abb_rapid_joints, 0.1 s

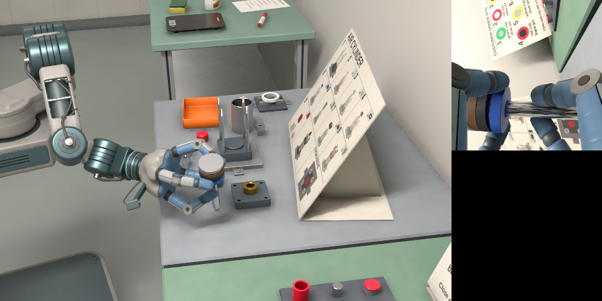R joints -33 126 68 72 -59 -32 -161, 420 -543 108, 69 -72 0, 63 60 -49, 39, tips 0 -38 155, 19 0 150, 0 19 150, -41 0 156. Torso joints 525. Base. Camera 98 -1490 767, 30 81 -51, 93 -37 -4
MoveAbsJ [-33.4,126.4,68.4,72.4,-59.1,-32.3,-160.8], vmax, fine, tool0;
g_MoveTo 38.8;
Set_thumb [0.0,-38.5,155.4];
Set_index [19.3,0.0,150.2];
Set_middle [0.0,19.3,150.4];
Set_ring [-40.8,0.0,156.5];
Set_torso [524.6];
Set_base [0.0,0.0,0.0];

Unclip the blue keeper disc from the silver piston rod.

MoveAbsJ [-39.2,130.6,71.8,66.4,-56.1,-32.4,-171.8], vmax, fine, tool0;
g_MoveTo 23.8;
Set_thumb [0.0,-8.3,142.3];
Set_index [-1.7,-2.0,137.2];
Set_middle [-2.0,-2.7,136.4];
Set_ring [7.1,-2.0,128.6];
Set_torso [522.4];
Set_base [0.1,0.0,0.0];
